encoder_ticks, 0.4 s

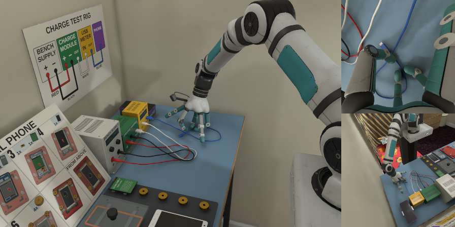R joints 50 54 77 24 56 60, 543 -423 7, 19 28 -94, -54 -77 -34, 29, tips 0 -23 133, 113 -37 129, 13 18 132, -14 18 132, -110 -35 132. Torso joints 647. Base. Camera 272 520 647, 30 -81 -50, -94 -33 -4
2620,2666,2920,2325,2686,2726,29,0,-23,133,113,-37,129,13,18,132,-14,18,132,-110,-35,132,647,0,0,2048

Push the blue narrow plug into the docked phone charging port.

2620,2670,2918,2329,2687,2721,19,0,-17,133,113,-37,129,10,15,133,-11,15,133,-114,-37,128,647,0,0,2048
